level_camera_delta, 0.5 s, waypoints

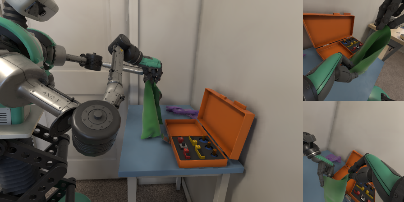R 15 140 723, 20 91 37, 89 -33 33, 0, tips 14 38 126, 25 50 126, 7 51 127, -10 43 56, -22 41 51. L -9 283 807, -42 66 -62, -88 -13 46, 0, tips 15 -38 126, 25 -49 125, 6 -52 127, -10 -43 56, -22 -42 51. Base. Camera 1175, 1 31 95, 100 -3 0

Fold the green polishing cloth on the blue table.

R499500501501507502500t501515495i497493497m499492496r500500500l500500500 L500471535510495486500t501485495i497507497m499509496r500501500l500500500
